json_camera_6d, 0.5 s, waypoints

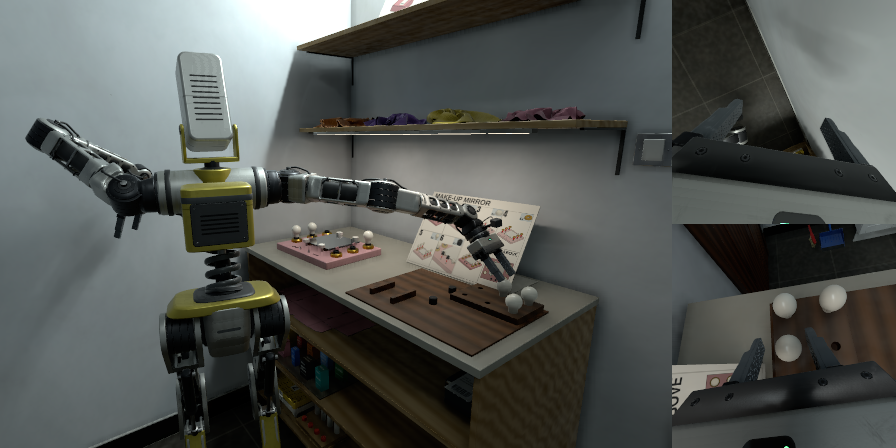R 492 146 1137, 47 82 -33, -74 16 -65, 58. L -739 22 1383, -33 92 21, -1 -23 97, 110. Base. Camera 493, -1 -97 -22
{"right": {"position": [0.492, 0.146, 1.137], "rotation": [0.485, -0.548, -0.681, -0.739, 0.159, -0.654], "gripper": 0.058}, "left": {"position": [-0.739, 0.022, 1.383], "rotation": [-0.943, -0.323, -0.082, -0.008, -0.225, 0.974], "gripper": 0.110}, "base": [0.000, 0.000, 0.000]}

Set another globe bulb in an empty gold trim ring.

{"right": {"position": [0.492, 0.181, 1.145], "rotation": [0.485, -0.547, -0.682, -0.739, 0.160, -0.654], "gripper": 0.051}, "left": {"position": [-0.739, 0.022, 1.383], "rotation": [-0.943, -0.323, -0.083, -0.008, -0.225, 0.974], "gripper": 0.110}, "base": [0.000, 0.000, 0.000]}
